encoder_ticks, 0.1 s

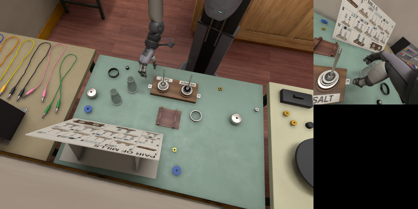R joints 139 20 11 119 20 23 -19, 522 -126 141, 12 25 -96, 98 -19 7, 57, tips 12 5 105, 20 74 106, 5 75 106, -8 34 56. Torso joints 809. Base. Camera 943 168 897, -35 -21 -91, -54 84 2
3633,2273,2168,3405,2276,2314,1833,57,12,5,105,20,74,106,5,75,106,-8,34,56,809,0,0,2048

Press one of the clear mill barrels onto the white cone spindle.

3636,2282,2132,3320,2191,2177,1752,57,13,4,105,20,75,106,5,75,105,-9,34,56,809,0,0,2048
